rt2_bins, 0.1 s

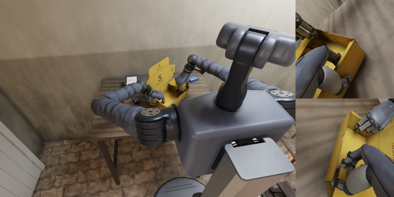R 601 -87 74, 9 -15 -98, -41 90 -17, 20, tips 26 20 125, 23 58 123, 5 51 109, -10 40 59, -21 40 54. L 515 110 35, 2 0 -100, -13 99 0, 9, tips 16 -36 121, 21 -61 124, 6 -58 122, -10 -44 55, -22 -42 51. Base. Camera -278 274 873, 72 -9 -69, -16 -99 -4

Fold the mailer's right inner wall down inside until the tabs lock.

0 128 128 128 127 128 128 241 128 129 128 128 127 128 128 127 128 128 128 128 128 129 127 128 128 128 128 128 128 255 127 128 129 128 128 128 128 128 128 128 128 128 128 128 128 128 128 128
